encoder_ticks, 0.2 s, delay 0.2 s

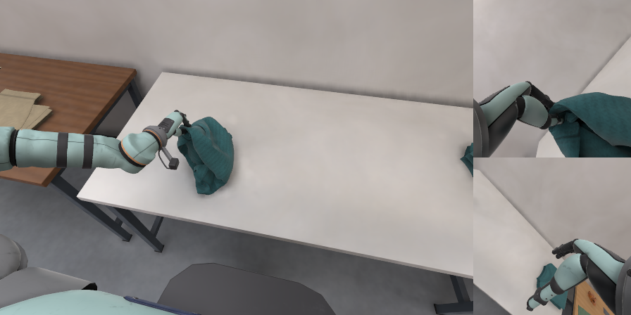R joints -50 99 93 101 142 -114 53, 305 -470 1386, 0 0 -100, 100 0 0, 81, tips 13 -10 103, 18 89 104, 3 90 105. L joints 48 73 -81 113 -19 -51 130, 512 262 998, 59 -12 -80, -78 16 -60, 1, tips 12 -28 105, 18 -41 105, 3 -42 107. Torso joints 364. Base. Head 12 52. Camera 78 15 1486, 58 13 -80, 21 -98 -1
1484,3180,3112,3197,3660,750,2646,81,13,-10,103,18,89,104,3,90,105,2593,2876,1124,3330,1830,1472,3533,1,12,-28,105,18,-41,105,3,-42,107,364,0,0,2048,2185,2640

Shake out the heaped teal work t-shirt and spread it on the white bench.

1485,3181,3114,3195,3662,747,2647,81,13,-10,103,18,89,104,3,90,105,2665,2942,1148,3440,1952,1421,3480,0,16,-62,89,15,-21,95,4,-29,99,363,0,0,2048,2184,2640
